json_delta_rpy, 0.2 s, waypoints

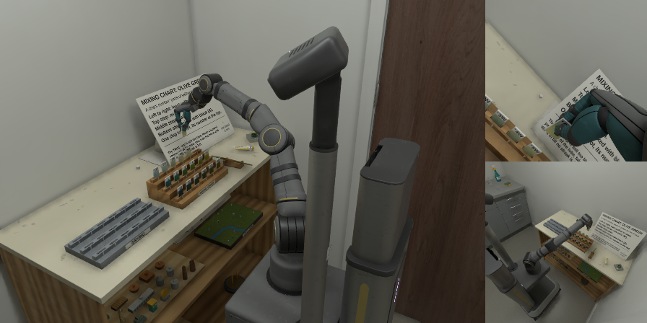R 590 -207 994, 12 1 -99, 99 0 12, 0, tips 13 33 104, 18 41 105, 4 43 104. Base. Camera -280 794 1535, 47 -75 -46, -86 -51 -3

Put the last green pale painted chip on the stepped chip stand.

{"arm": {"position": {"x": -1.4, "y": -49.4, "z": -31.8}, "rotation": {"roll": -0.3, "pitch": 0.0, "yaw": -0.2}, "thumb": {"thumb_x": 5.0, "thumb_y": 31.0, "thumb_z": -18.0}, "index": {"index_x": -3.5, "index_y": -23.1, "index_z": -12.9}, "middle": {"middle_x": 0.4, "middle_y": -9.4, "middle_z": -6.4}}}
